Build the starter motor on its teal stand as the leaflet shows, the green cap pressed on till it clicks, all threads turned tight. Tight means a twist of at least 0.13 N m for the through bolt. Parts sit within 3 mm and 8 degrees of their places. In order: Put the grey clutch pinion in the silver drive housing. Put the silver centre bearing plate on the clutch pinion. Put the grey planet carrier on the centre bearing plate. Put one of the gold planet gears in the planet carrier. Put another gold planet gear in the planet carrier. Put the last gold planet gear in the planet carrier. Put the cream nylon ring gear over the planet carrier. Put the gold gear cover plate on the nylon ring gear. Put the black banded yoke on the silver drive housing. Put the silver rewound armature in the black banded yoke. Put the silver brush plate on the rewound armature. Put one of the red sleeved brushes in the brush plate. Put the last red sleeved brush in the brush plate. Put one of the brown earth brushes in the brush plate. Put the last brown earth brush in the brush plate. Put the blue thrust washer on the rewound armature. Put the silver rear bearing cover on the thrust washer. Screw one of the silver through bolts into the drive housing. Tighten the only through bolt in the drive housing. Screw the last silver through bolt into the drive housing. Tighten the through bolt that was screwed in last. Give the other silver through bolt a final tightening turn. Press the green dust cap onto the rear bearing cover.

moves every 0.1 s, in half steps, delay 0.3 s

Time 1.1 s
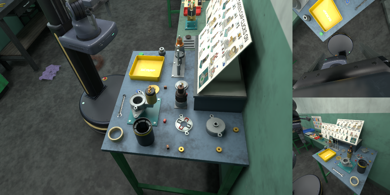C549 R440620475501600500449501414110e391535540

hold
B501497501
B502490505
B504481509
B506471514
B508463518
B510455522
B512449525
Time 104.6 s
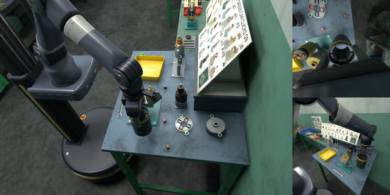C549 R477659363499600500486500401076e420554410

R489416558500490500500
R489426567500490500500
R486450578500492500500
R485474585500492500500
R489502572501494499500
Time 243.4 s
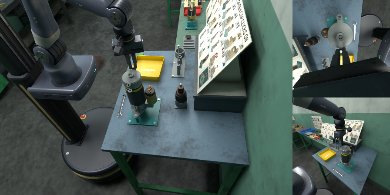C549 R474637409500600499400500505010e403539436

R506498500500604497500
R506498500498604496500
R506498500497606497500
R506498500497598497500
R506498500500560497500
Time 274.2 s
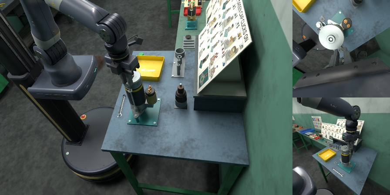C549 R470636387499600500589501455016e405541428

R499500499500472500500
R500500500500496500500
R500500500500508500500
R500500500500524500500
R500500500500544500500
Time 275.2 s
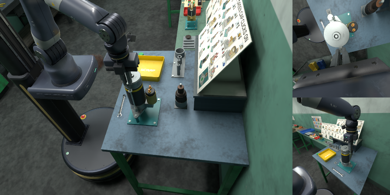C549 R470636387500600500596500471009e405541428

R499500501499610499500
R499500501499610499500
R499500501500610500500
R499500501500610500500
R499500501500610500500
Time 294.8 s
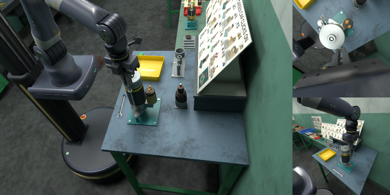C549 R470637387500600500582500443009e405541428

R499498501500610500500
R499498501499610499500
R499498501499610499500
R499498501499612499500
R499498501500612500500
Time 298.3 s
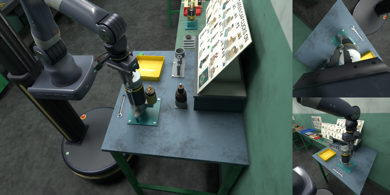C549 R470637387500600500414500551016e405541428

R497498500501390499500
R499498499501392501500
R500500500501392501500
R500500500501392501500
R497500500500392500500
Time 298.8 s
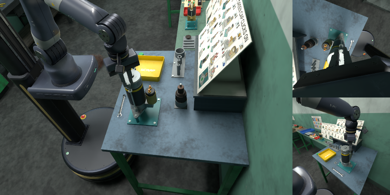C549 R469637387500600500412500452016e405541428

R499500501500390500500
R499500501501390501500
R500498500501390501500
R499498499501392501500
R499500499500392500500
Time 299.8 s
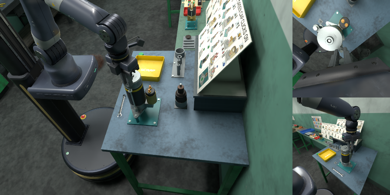C549 R470637387500600500584500445016e405541428

R497498500501464499500
R497498500500464500500
R499500501500466500484
R500500500500476500500
R500500500500488500500
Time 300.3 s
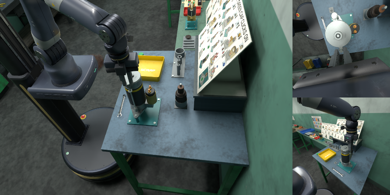C549 R470637387500600500600500496016e405541428

R500500500500498500500
R500500500500508500500
R500500500500524500500
R500500500500544500500
R499500499499572499500
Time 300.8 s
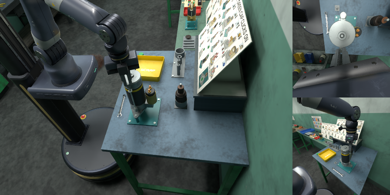C549 R470637387500600500599500514009e405541428

R499500499499596499500
R499500499499608499500
R499500499500610500500
R497498500500610500500
R497498500500610500500
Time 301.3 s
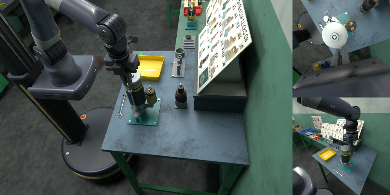C549 R470637387500600500592500461009e405541428

R497498500497610500500
R497498500497610500500
R499498501500612500500
R499498501500610500500
R499498501499610499500
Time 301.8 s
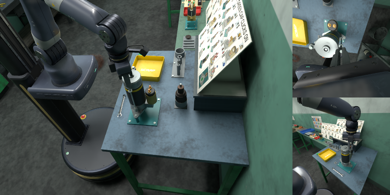C549 R470637387500600500513500401009e405541428

R499498501499610499500
R499498501499610499500
R499498501500610500500
R499498501499610499500
R499498501499610499500
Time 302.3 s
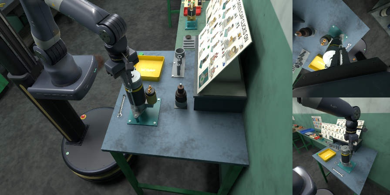C549 R470637386500600500420500439009e405541428

R499498501500612497500
R499498501500610497500
R500498503499608499500
R500498503500608500500
R500498503499610499500
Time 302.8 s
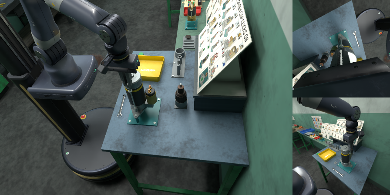C549 R470637386500600500408500539009e405541428

R500498503499612499500
R500498500499610499500
R500498500499602499500
R500498500499564499500
hold
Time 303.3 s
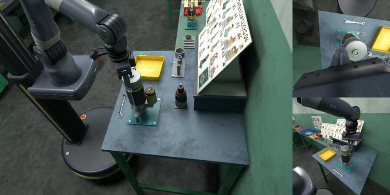C549 R469637387500600500488500599009e405541428

hold
hold
R500498500500496500510
R500498500500490500507
R500498500500472500500
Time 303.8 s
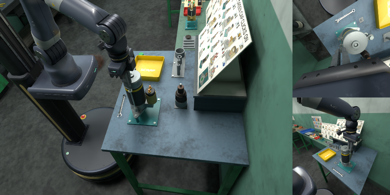C549 R469637387500600500536500593009e405541428

R499500501500450500500
R499500501500424500500
R497500500501402501500
R499498499503392500500
R499500499503392500500
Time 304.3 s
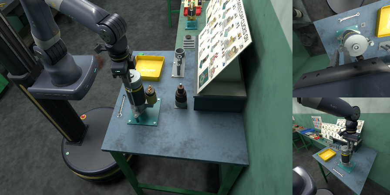C549 R470637387500600500508500600016e405541428

R499500501500392500500
R499500501500390500500
R500498500501390501500
R499500499501390501500
R497500500500392500500
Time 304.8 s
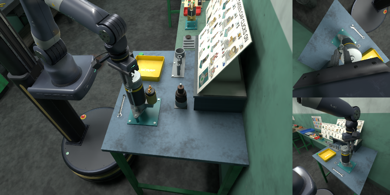C549 R470637387500600500420500560016e405541428

R497500500500392500500
R500498500501392501500
R500498500501392501500
R500500500501392501500
R497500500501390501500
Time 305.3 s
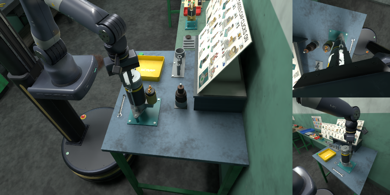C549 R469637387500600500408500461016e405541428

R497500500501390501500
R499500501501390499500
R500500500501392499500
R499498499501392501500
R499498499501392501500
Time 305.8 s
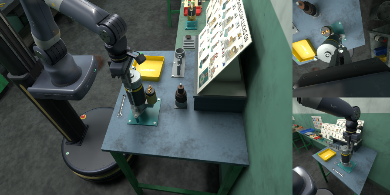C549 R470637387500600500486500401016e405541428

R499500501500392500500
R499500501500390500500
R499500501500390500500
R499500499500392500500
R499498499500400500484
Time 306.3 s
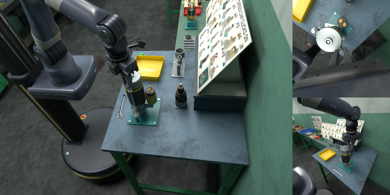C549 R470637387500600500578500437016e405541428

R500498500500432500500
R500500500500472500500
R500500500500496500500
R500500500500508500500
R500500500500524500500
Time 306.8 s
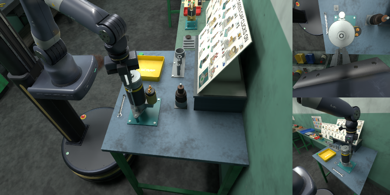C549 R470637387500600500599500514009e405541428

R500500500500542500500
R500500500500564500500
R499500501500582500500
R499500501499590499500
R499500501499592499500
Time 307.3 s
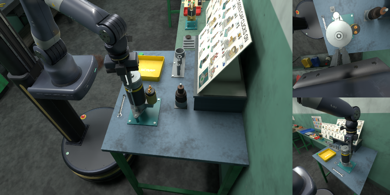C549 R470637387500600500600500491009e405541428

R499500501500590500500
R499500501500590500500
R499500501500588500500
R499500501500588500500
R499500501499576499500
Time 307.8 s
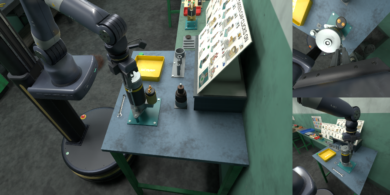C549 R470637387500600500559500420009e405541428

R499500501499562499500
R499500501500556500500
R499500501500556500500
R499500501500556500500
R499500501500552500500
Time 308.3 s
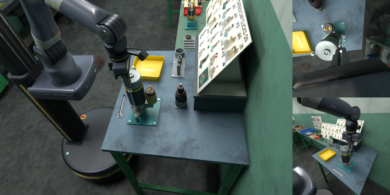C549 R470637387500600500493500400009e405541428

R499500501500532500500
hold
hold
R499500501500520500500
R499500501500538500500
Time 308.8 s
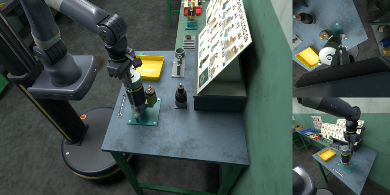C549 R470637387500600500454500411009e405541428

R499500501500544500500
R499500501500542500500
R499498501500528500500
hold
hold
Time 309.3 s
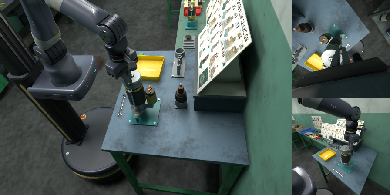C549 R470637387500600500432500427009e405541428

R499498501499516499500
R499498501499528499500
R499498501501522499500
hold
hold
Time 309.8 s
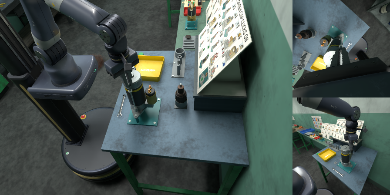C549 R470637387500600499421500438009e405541428

R499498501500502500510
hold
hold
hold
hold
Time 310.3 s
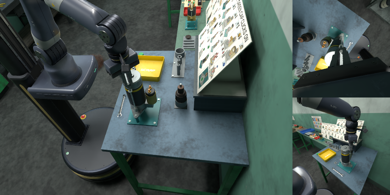C549 R470637387500600500418500443016e405541428

hold
R500492500500482500500
R500482500500464500500
R500472506500448500500
R500470511500438500500
R502478521500434500500
R505490530501432501500
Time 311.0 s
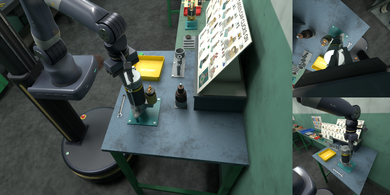C549 R470635387500600500426500433019e404541428

R505498535501432501500
R505500535500432500500
R505498535500432500500
R505500535500434500500
R506500537500432500500
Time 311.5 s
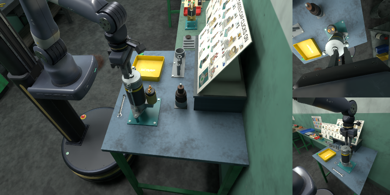C549 R471631393500600500479500402019e402540431

R506498534501432501500
R506498534501432501500
R506500534501436499500
R504500531501444499500
R502500521501456501500
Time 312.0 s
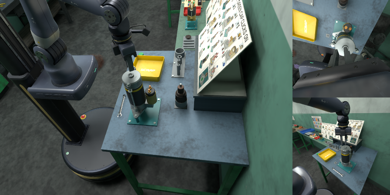C549 R473631403500600500542500409019e401539435

R500500511500476500500
hold
R500498500500500500500
hold
hold
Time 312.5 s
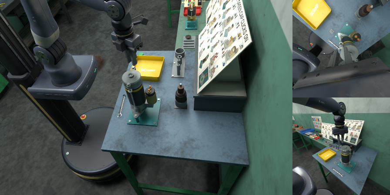C549 R474631410500600500578500437019e401539437

hold
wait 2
R497506500
R499514501500498500500
R500520500500496500500
R500522500
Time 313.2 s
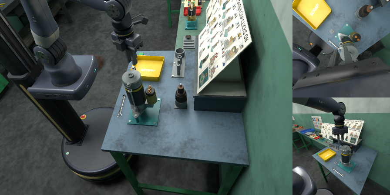C549 R474631410500600500578500437019e401539437

R500520500500498500500
R500514500
R499506499
R497502500
hold
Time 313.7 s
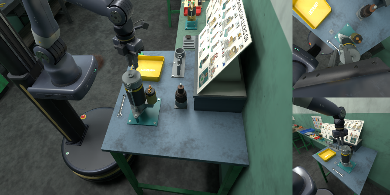C549 R474636410500600500579500439019e403539436

R499500499501500499481
R499498499
R497498500500500500500
hold
hold
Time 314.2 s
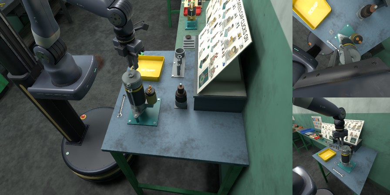C549 R474637410500600500579500439018e403539436

hold
R500498500500546500500
R500498500500592500500
R500498500500608500500
R499498501499606499500
R499498501499608499500
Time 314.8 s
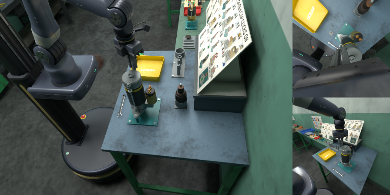C549 R474637410500600500563500422009e403539436

R499498501499608499500
R499498501500608500500
R499498501501606499500
R500498503500608497500
R500498503499608499500
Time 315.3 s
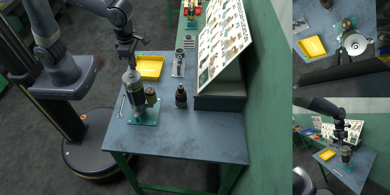C549 R474637410500600500476500403009e403539436

R500498503500608500500
R500498503501604499500
R500498503500586497500
R502498504500564497500
R502498504501542499500
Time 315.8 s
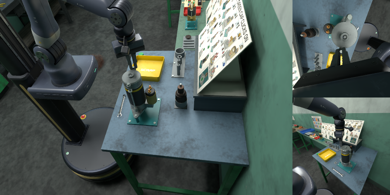C549 R474637410500600499405499469009e403539436

R502498504501526499500
R500500500500498500500
R500500500500490500500
hold
hold
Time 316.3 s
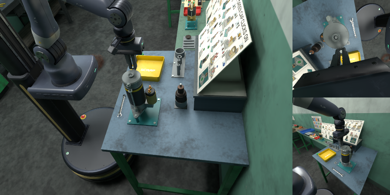C549 R474637410500600500403500523009e403539436

hold
R500500500500522500500
R500500500499546499500
R500500500499554499500
R500500500499552499500
R500500500500532500500
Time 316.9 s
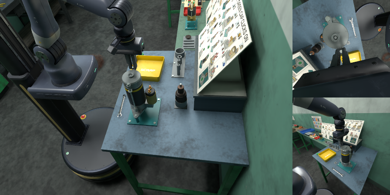C549 R474637410499600499405499530009e403539436

R500500500501512499500
hold
hold
R500500500500516500500
R500500500500528500500
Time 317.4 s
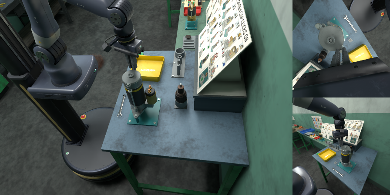C549 R474637410500600500418500557009e403539436

R500500500500520500500
hold
hold
R500500500499518499500
R500500500499530499500
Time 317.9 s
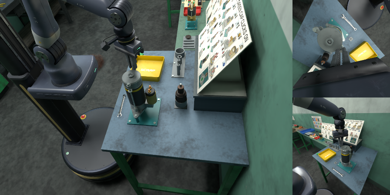C549 R474637410499600500426500567009e403539436

R500500500500522500500
hold
hold
R500498500500502500510
hold
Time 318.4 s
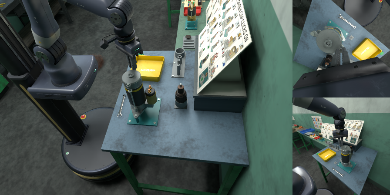C549 R474637410499600499436500577009e403539436

hold
R499500499
hold
hold
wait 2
R499486501499498499500
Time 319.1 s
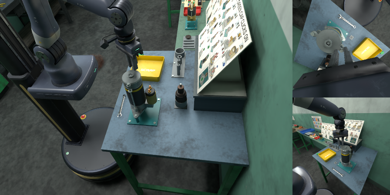C549 R474637410499600499437500578019e403539436

R499472504499496499500
R498464517501490499500
R498464534503482500526
R498476554500478500500
R499494565500478500500
R498510559500480500500
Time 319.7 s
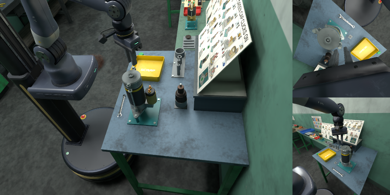C549 R474631413500600500433500574019e401539437

R498520548500482500500
R498534559500478500500
R500548575503472500500
R499554585503468500500
R498558586500466500500
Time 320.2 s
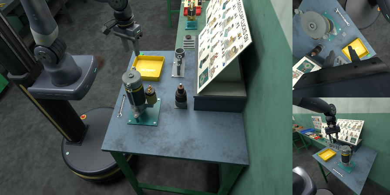C549 R474632427500600499421501561045e398538442

R498558589500466500500
R498558589503466500500
R499558591503466500500
R498558589501466499500
R498560589501466499500
